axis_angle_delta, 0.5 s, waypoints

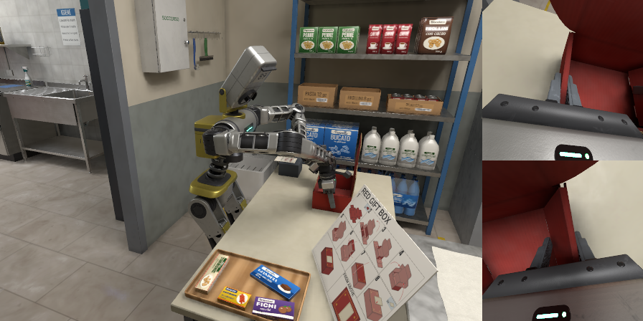R 505 -8 37, 27 2 -96, 1 -100 -2, 43. L 478 212 60, 80 -1 -60, 0 -100 1, 9. Base. Camera 543 -1261 700, -32 87 -36, 94 35 0

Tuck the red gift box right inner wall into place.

right position: 0.3 -1.4 -1.1; rotation: -0.42 -0.90 -0.12 4.5; gripper: 2.2
left position: 0.0 0.0 -0.1; rotation: -0.54 0.74 -0.40 0.4; gripper: 0.0
base: 0.0 0.0 0.0
